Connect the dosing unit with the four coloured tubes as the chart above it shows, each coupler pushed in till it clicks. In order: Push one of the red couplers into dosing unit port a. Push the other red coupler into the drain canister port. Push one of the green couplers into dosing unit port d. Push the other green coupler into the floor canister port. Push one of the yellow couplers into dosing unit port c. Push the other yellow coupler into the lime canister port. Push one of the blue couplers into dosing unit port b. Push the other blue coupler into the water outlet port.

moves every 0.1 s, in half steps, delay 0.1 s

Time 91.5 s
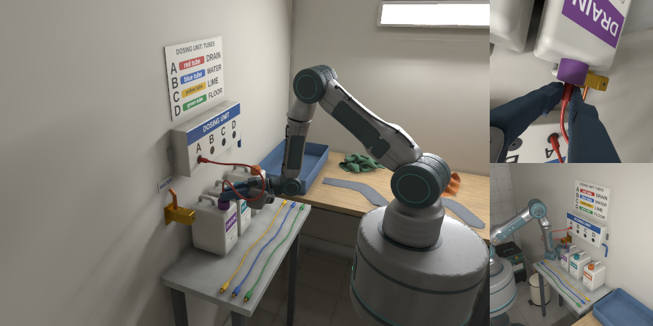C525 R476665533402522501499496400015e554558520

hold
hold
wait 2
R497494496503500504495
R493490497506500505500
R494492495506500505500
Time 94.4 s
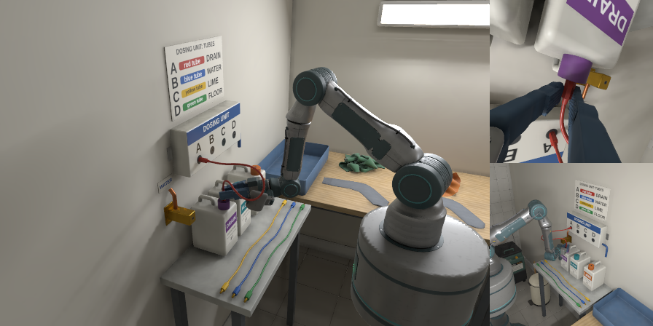C525 R475664533402518501499500400015e553560520

hold
hold
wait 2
R504496497500500500513
hold
hold
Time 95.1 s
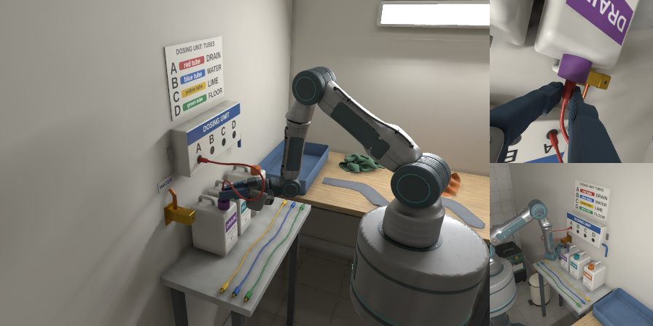C525 R475664533402518501499500400015e553559520

hold
hold
R501498498
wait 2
R525484494
R554472490501500498500
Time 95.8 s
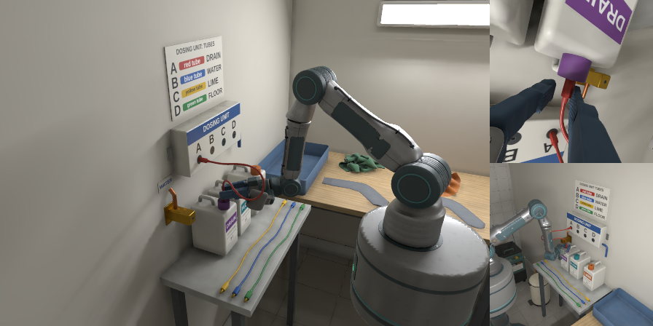C525 R475664533402518501499500400028e553559520

R579478487508496493500
R587498482515490487500
R575530474520486481500
R556552467525484476500
R536558458525486472500
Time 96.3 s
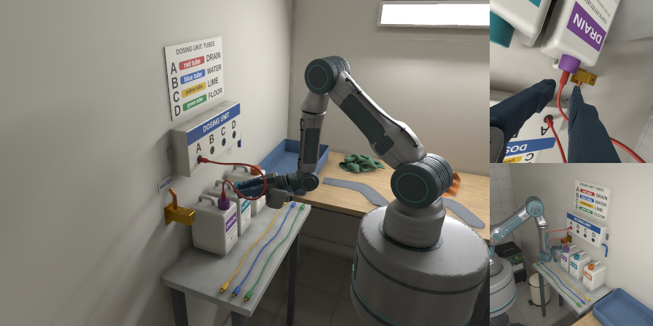C525 R492663530403526497505508400028e563551523

R523552449526486470500
R511544441524488469500
R504540437523490467500
R500534436521492466500
R499530433521492466500
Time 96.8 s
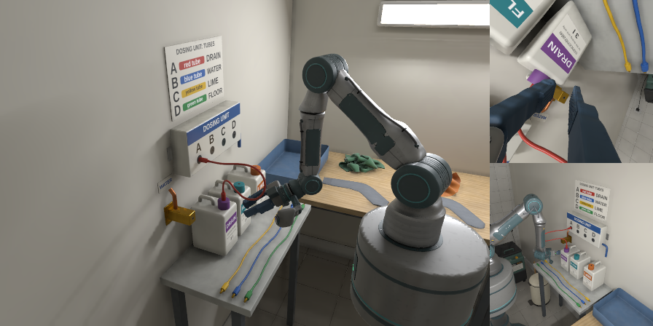C525 R498676517414550495521526406028e559548516

R501530434520492468500
R505532436522490468500
R507534439520486468500
R509534440520484468500
R511532441518484467500
